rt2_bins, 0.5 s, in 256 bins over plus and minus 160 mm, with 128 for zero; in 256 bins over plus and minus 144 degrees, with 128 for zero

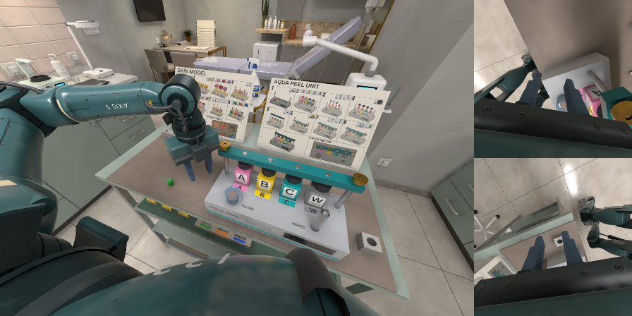R 350 -353 226, 0 0 -100, -98 18 0, 31. L 341 227 149, 0 0 -100, 83 -56 0, 40. Base. Camera 107 30 472, 68 26 -68, 36 -93 0

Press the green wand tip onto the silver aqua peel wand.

0 128 128 128 128 128 128 183 134 218 83 128 128 149 162 128 128 128
